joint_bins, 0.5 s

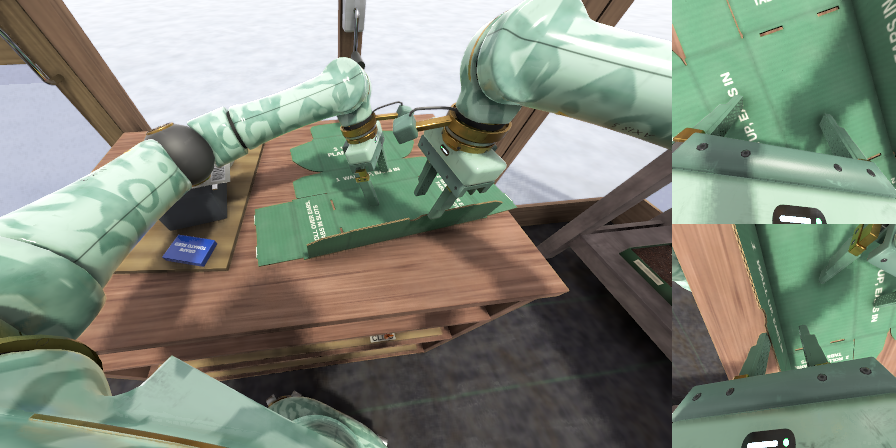R joints 119 18 -88 94 133 -109 -15, 542 -23 91, 3 7 -100, 80 60 6, 41. L joints 94 27 -68 81 118 -98 -7, 636 78 18, 3 -41 -91, -100 -6 0, 108. Torso joints 131. Base. Camera 236 27 372, 56 22 -79, 37 -93 0

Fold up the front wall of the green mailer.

108 99 135 65 115 132 92 117 129 128 128 129 128 128 129 255 128 128 128 128
